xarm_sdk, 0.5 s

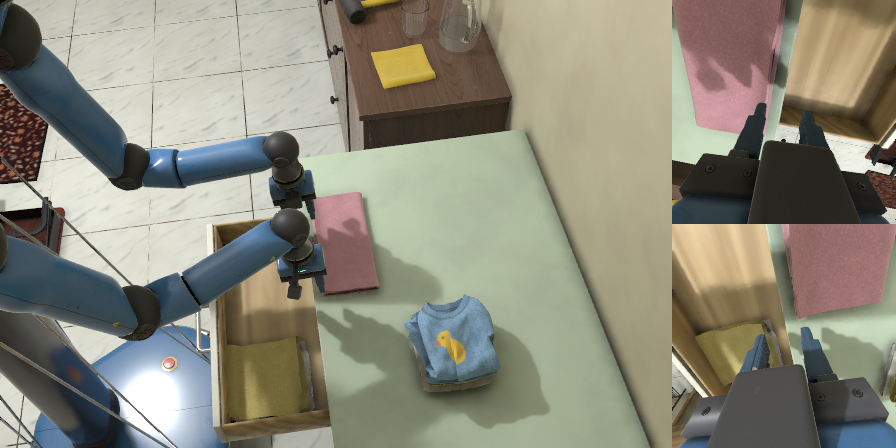R 524 -20 867, 8 0 -100, 100 -1 8, 42. L 526 176 868, 9 -1 -100, -100 1 -9, 43. Base. Camera 535 -806 2172, 4 58 -81, 99 -14 -5
right.set_servo_cartesian([524.4, -19.8, 867.1, 175.1, -0.2, 89.4])
right.set_gripper_position(377)
left.set_servo_cartesian([526.4, 175.9, 868.4, -175.0, -0.5, -90.6])
left.set_gripper_position(393)
base.move(0.0, 0.0, 0.0)

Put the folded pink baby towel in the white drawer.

right.set_servo_cartesian([560.4, 20.1, 861.0, 174.5, -0.1, 89.3])
left.set_servo_cartesian([562.7, 227.0, 861.6, -174.3, 0.1, -90.5])
base.move(0.1, 0.0, 0.0)
